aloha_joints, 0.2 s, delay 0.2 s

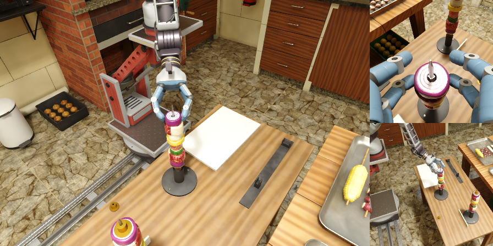R joints 41 41 122 10 -40 87, 671 -462 343, 55 -63 -55, -75 -66 0, 48, tips 19 -32 147, 18 32 147, -18 29 146, -18 -29 146. Torso joints 555. Base. Camera 1068 -861 826, -49 55 -68, 77 63 -4
[0.722, 0.721, 2.122, 0.172, -0.697, 1.514, 0.38, 0.019, -0.032, 0.147, 0.018, 0.032, 0.147, -0.018, 0.029, 0.146, -0.018, -0.029, 0.146, 0.555, 0.000, 0.000, 0.000]

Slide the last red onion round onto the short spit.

[0.726, 0.682, 2.274, 0.151, -0.819, 1.541, 0.49, 0.019, -0.039, 0.146, 0.018, 0.039, 0.147, -0.018, 0.033, 0.146, -0.018, -0.033, 0.145, 0.555, 0.000, 0.000, 0.000]
